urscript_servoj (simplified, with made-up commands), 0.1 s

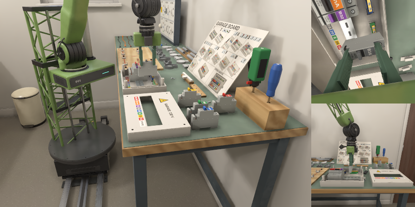R joints 0 23 122 0 35 41, 674 0 105, 0 0 -100, 65 76 0, 44. Torso joints 558. Base. Camera 1290 -700 377, -57 69 -45, 78 63 0
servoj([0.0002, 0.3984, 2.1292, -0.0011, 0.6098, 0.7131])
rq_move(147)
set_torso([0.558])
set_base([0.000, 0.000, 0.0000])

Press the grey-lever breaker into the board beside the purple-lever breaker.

servoj([-0.0005, 0.3791, 2.2244, -0.0003, 0.5407, 0.7136])
rq_move(166)
set_base([0.000, 0.000, -0.0001])
